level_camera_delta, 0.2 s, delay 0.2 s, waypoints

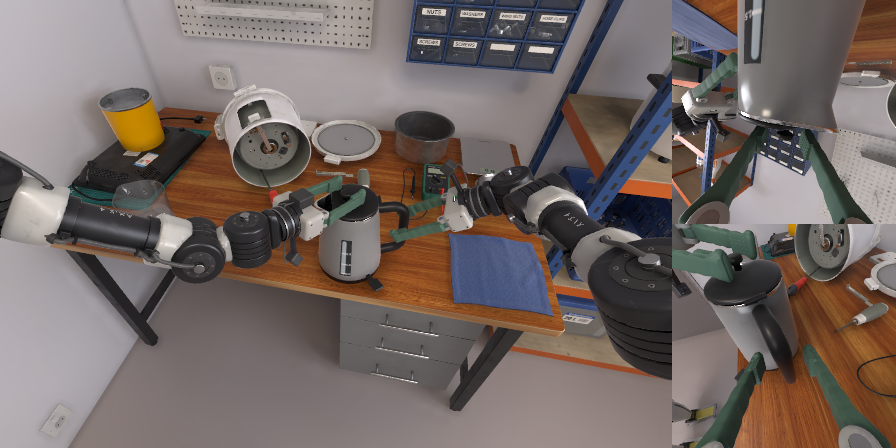R 152 582 570, -75 61 25, 31 0 95, 60. L 24 480 567, 68 18 71, -72 0 69, 50. Camera 1457, 0 71 70, 100 0 0

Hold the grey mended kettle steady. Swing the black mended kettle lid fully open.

R501500500501501500460 L500500499500499500460
